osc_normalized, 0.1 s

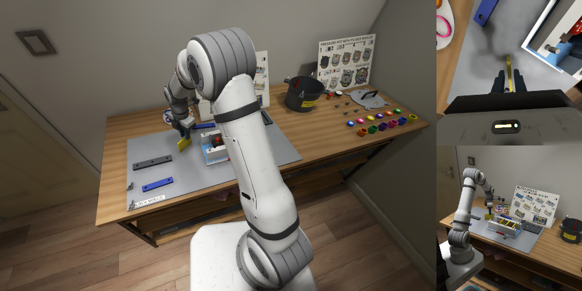R 555 238 85, 0 0 -100, -67 -74 0, 20. Base. Camera 0 142 678, 63 -6 -77, -10 -99 0

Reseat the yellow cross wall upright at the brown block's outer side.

[0.001, 0.004, -0.009, 0.000, 0.000, 0.000, 0.64, 0.000, 0.000, 0.000]
